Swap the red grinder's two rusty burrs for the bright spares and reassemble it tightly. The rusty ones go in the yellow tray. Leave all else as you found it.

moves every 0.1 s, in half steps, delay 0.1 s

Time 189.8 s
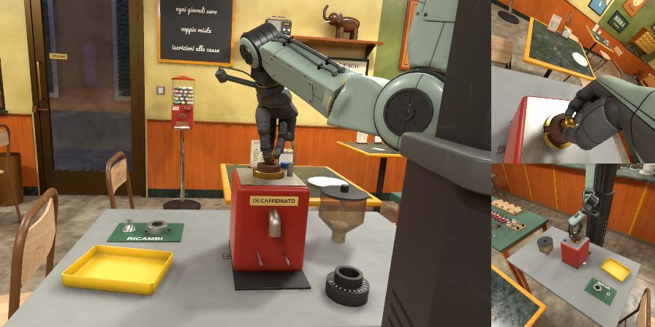C512 R521535449500600499533501594016t519538648i531574650m508573649r487549571e564505353

R501500502503432501500
R501500502503436501500r500501498
R501498502501436502500
R501500502501436502500r500502498
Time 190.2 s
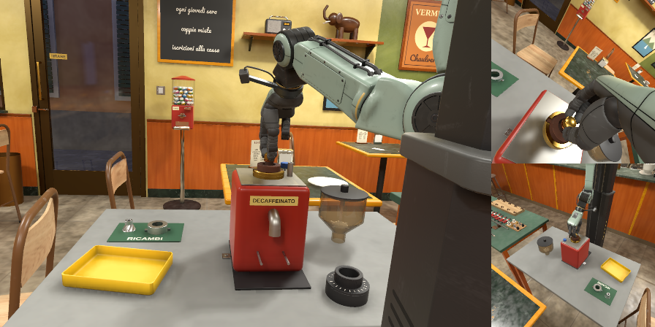C512 R521535449501600500484500599016t519538648i531574650m508573649r487550569e568505348

R501500502501438502500
R500500500500438500500
R500500500500436500500
R498500501498434501500
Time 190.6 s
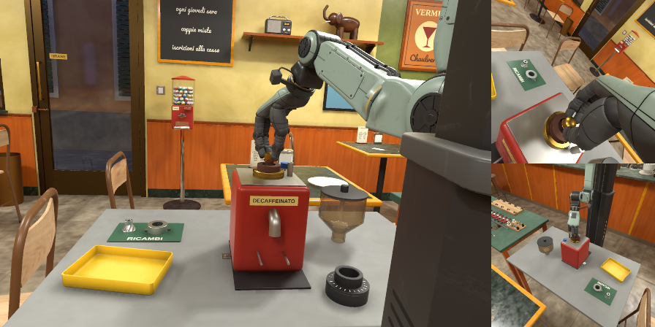C512 R521535449501600500440500580016t519539648i531574650m508573649r486552567e568505351

R500500500498432501500
R500500500500428500500
R498500501500422500500
R498500501498418501500
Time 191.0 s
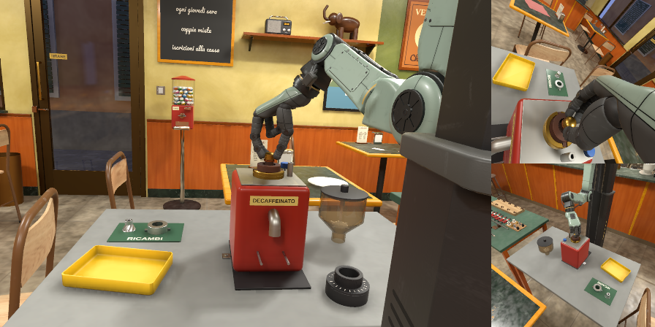C512 R521535450500600501407500538016t519539648i531574650m508573649r486552567e567503364

R500500500498412501500
R500500500498420501500t501508498i499496499m500497499
R499498498497454499500t500502500i500499500m500499500
R499498498t500499500i500501500m500501500
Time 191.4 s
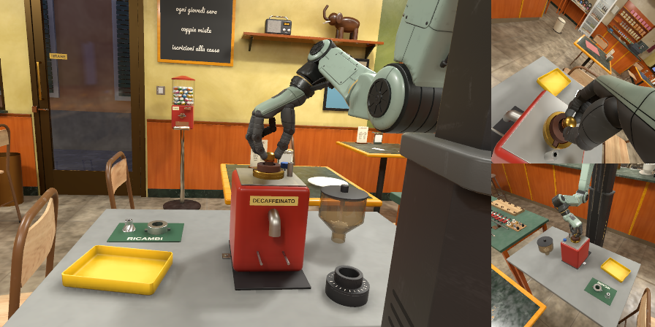C512 R521535450499600500402499480016t519538648i530574650m508573649r486552567e564499379

hold
R500500500500514500500t500500499i500501500m500502500
R500500500502550499500t500500499i500502500
R500500500502580499500t500497500i500504500m500504500
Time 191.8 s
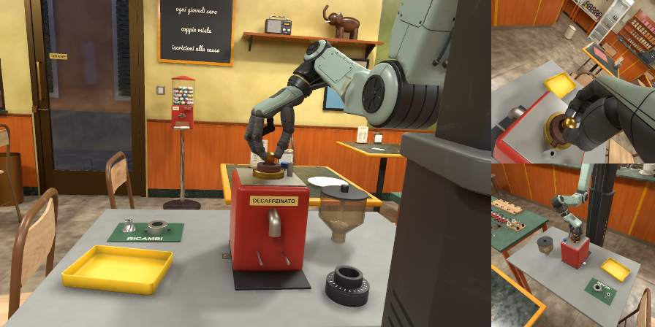C512 R521535450500600500401500486020t519536648i531575650m508575649r487552567e565500375

R501498497500586500500t500496500i500504500
R501498497500584500500
R500500500503580501500r500498504
R498500501503572501500t501499500i500501500m500501500r500497507
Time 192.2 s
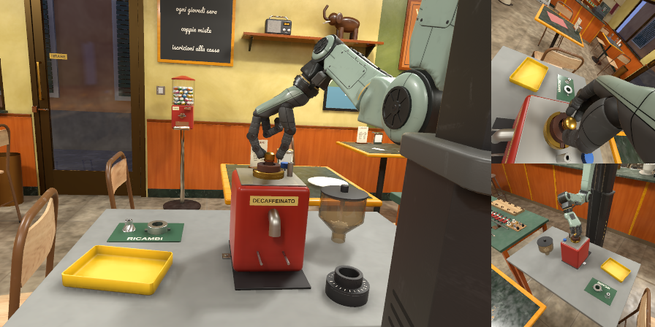C512 R521535449500600499409501541027t518533648i531579650m508579649r486552567e567504362

R500500500502568499500m500502501r500497509
R501498502502566499500t501499501r500498508
R500498500502564499500r500499506
R500500500502562499500
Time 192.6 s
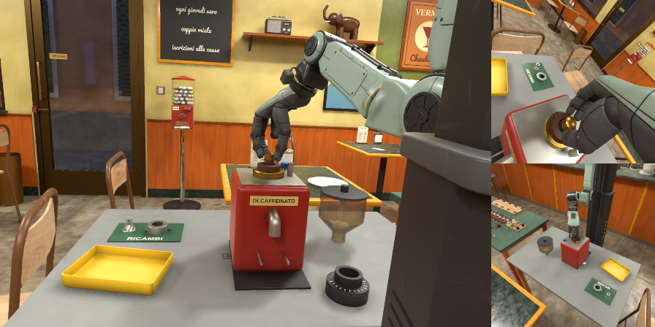C512 R521535450500600499447501585030t519532648i531580650m508580650r487548577e568505349

R500500500502562499500
R500500500502562499500
R498500501500562500500
R498500501499564498500
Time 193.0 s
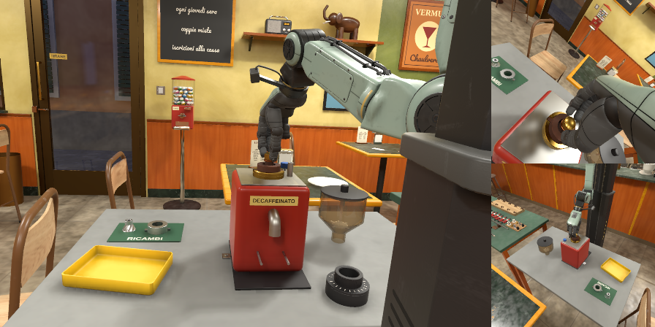C512 R521535450499600500492500600030t519531649i531580650m508580650r487548579e568505349

R500500500499568498500
R498500501500570500500t500502500m500499500
R498500501500574500500t500505500i500496500m500496500
R500500500499580498500t500508500i500493500m500492500
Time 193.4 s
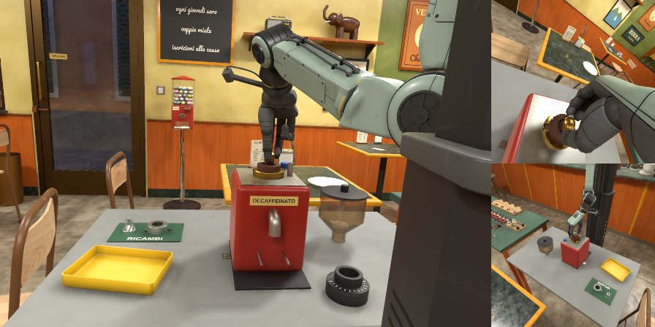C512 R521535450499600500543500590029t520532649i531580650m508580650r487548579e561504356

R500498500499568498500t500510500i500490500m500490500
R498498501497534499500t500502499i500500499m500500499
R499500503497510499500t502506498i500501499m500501499r500500499
Rt503510496i499499498m499499497r500500496
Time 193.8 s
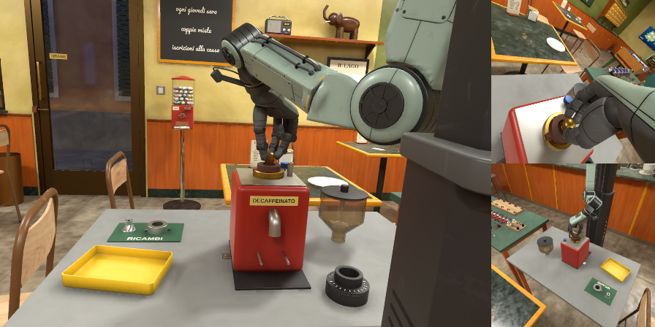C512 R521535449500600500574500567019t518536649i531574650m508574650r487548579e555502363

Rt502513496i499497499m499497498
R501500502500486500500i499497499r500500496
R501500504498452501500t502513496i499495499m500497499r500500497
R503498503499424503500t502512497r500500497
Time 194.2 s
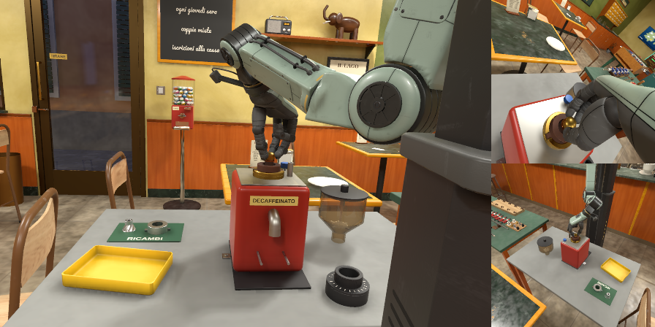C512 R521535449501600500568500573017t519538648i530575649m507573648r487548575e557503360

R504498501501420502500r500501497
R503498501503426501500i500496499m500497500r500501497
R501500502501428502500r500501497
R501500502501432502500t500513497r500501497
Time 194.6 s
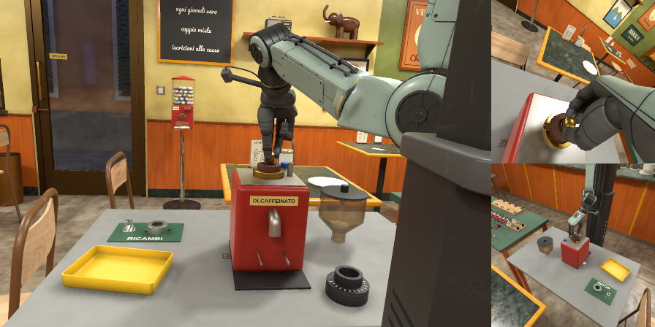C512 R521535449500600500524500597016t520538648i530574649m508572648r487549571e565505352

R501500502503436501500
R501500502503436501500
R501500502500436500500t500512496r500502499
R501500502500438500500
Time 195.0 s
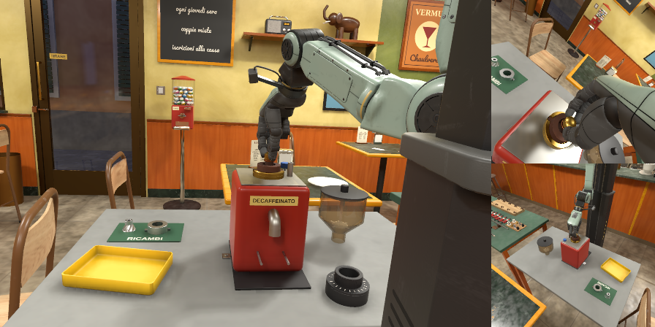C512 R521535449500600500469500595016t519538649i531575649m508573649r487550569e569505348

R499500503501438502500
R499500503499436503500
R501500502498432501500
R501500502500430500500
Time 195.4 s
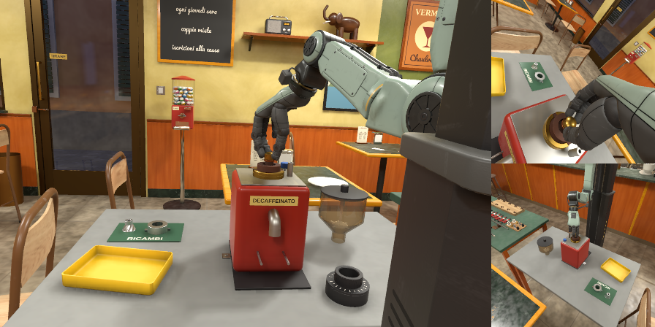C512 R521535449500600500434500575016t519538648i531574649m508573649r487552568e568505352

R498500501500426500500
R498500501498420501500
R500500500498414501500
R500500500498410501500
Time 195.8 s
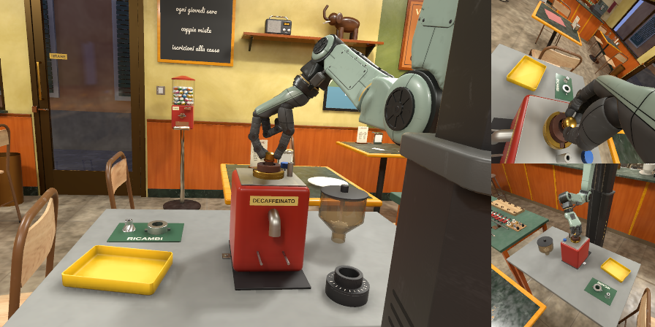C512 R521535450501600501402500520016t519538648i531574649m507573649r487552568e566502370

R500500500498426501500t500506498i500497499m500498499
R500498500498462501500t500501500i500499500m500499500
Rt500499500i500501500m500501500
hold
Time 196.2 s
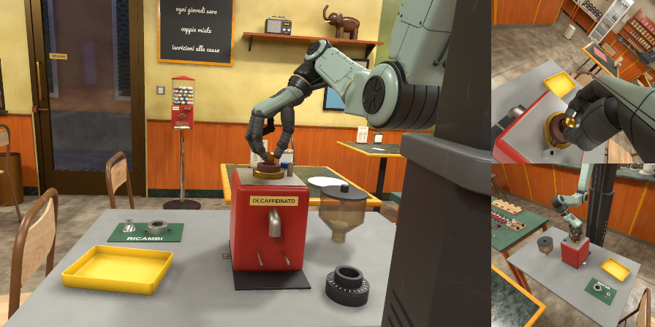C512 R521535450500600500403500478017t519538648i531575649m507573649r487552568e564499379

R500500500500520500500t500499500i500501500m500502500
R500500500500556500500i500502500
R501500497500582500500t500497500i500504500m500503500
R501498497500588500500m500503500
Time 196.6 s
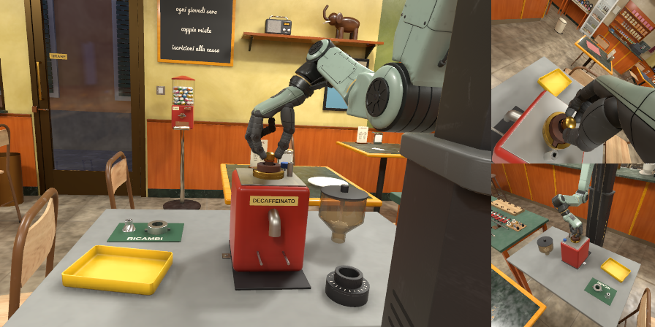C512 R521535450500600500400500505021t518536648i531576649m507575649r487552568e566502370

R499498498502584499500i500502500m500503500r500499502
R498500501502578499500t501498500m500503500r500498506
R498500501502572499500i500501501m500503501r500497508
R501500502503568501500r500498508
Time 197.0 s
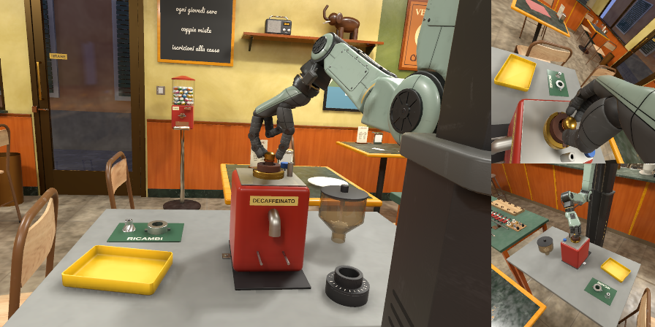C512 R521535450500600499421501562027t519533648i531579649m508579649r487550572e568505355

R500498500503566501500m501501501r500499506
R499498498502562499500
R500500500502560499500r500500502
R498500501502562499500
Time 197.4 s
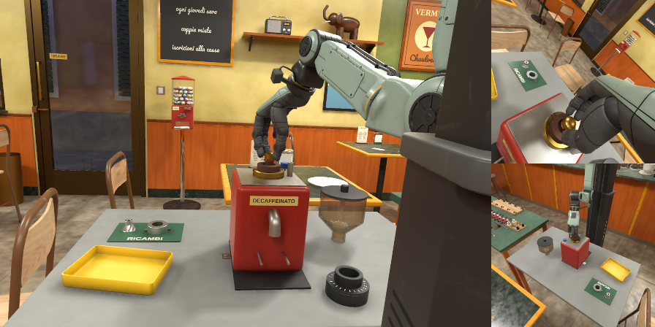C512 R521535449500600500460500592029t519532648i531580650m508581650r487549579e569505348

R498500501500562500500
R500500500500564500500
R500500500499566498500
R498500501499568498500
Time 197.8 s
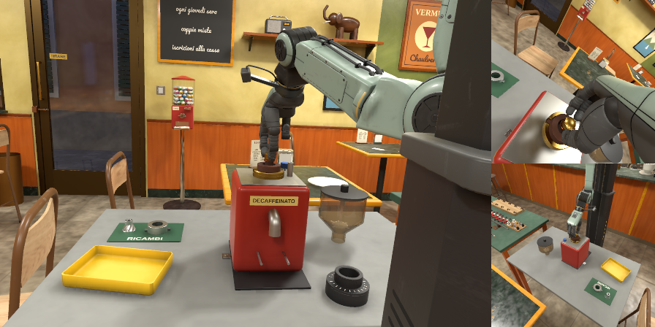C512 R522535449499600500507500600029t519532648i531580650m508580650r487549579e566505350

R498500501500570500500i500498500m500498500
R498500501500576500500t500504501i500494500m500495500
R500500500499580498500t500507501i500491500m500492500
R500498500497562499500t500510500i500494500m500493500
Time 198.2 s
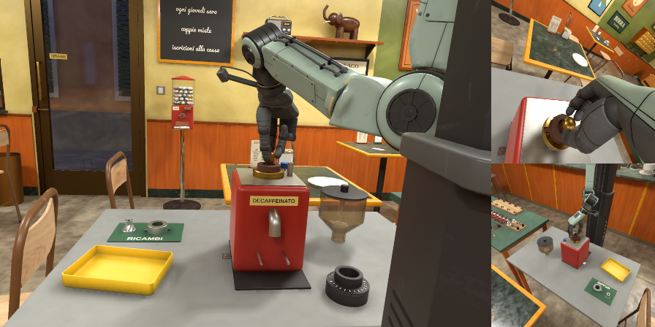C512 R521535450499600501559500581024t519534649i531577650m508577650r487549579e558503360

R498498501497528499500t500500499i500493500m500494500
R501500502t501503499i500497499m500499500
Rt503509498i499495498m499497498r500500499
Rt503516496i498494497m499496497r500500496
